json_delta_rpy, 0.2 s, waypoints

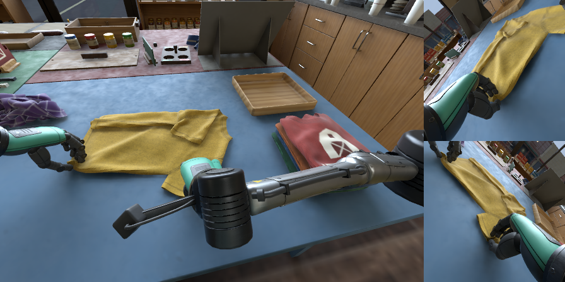R 402 -1 14, 8 1 -100, 98 18 8, 10, tips 17 40 121, 20 62 124, 4 67 124, -13 66 121, -28 68 110. L 509 298 14, 5 -5 -100, -84 55 -7, 14, tips 16 -38 121, 21 -66 124, 4 -68 124, -13 -68 122, -28 -70 110. Base. Head -6 30. Camera 205 -10 378, 70 -9 -71, -10 -99 3

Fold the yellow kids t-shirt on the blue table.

{"right": {"position": {"x": 2.3, "y": 0.9, "z": -0.4}, "grip": 0.04, "thumb": {"thumb_x": 0.0, "thumb_y": 4.0, "thumb_z": -1.0}, "index": {"index_x": 0.0, "index_y": -4.0, "index_z": -1.0}, "middle": {"middle_x": 0.0, "middle_y": -4.0, "middle_z": -1.0}, "ring": {"ring_x": 0.0, "ring_y": -3.2, "ring_z": 0.0}, "little": {"little_x": 0.0, "little_y": -3.2, "little_z": 0.0}}, "left": {"position": {"x": 1.1, "y": -1.0, "z": -1.4}, "rotation": {"roll": 0.1, "pitch": 0.1, "yaw": 0.0}, "grip": 0.05, "thumb": {"thumb_x": 0.0, "thumb_y": -5.0, "thumb_z": -1.0}, "index": {"index_x": 0.0, "index_y": 6.0, "index_z": -1.0}, "middle": {"middle_x": 0.0, "middle_y": 3.8, "middle_z": 0.1}, "ring": {"ring_x": 0.0, "ring_y": 4.2, "ring_z": 0.0}, "little": {"little_x": 0.8, "little_y": 4.2, "little_z": 0.0}}, "base": {"forward": -0.1, "left": -0.1, "turn_left": 0.0}}
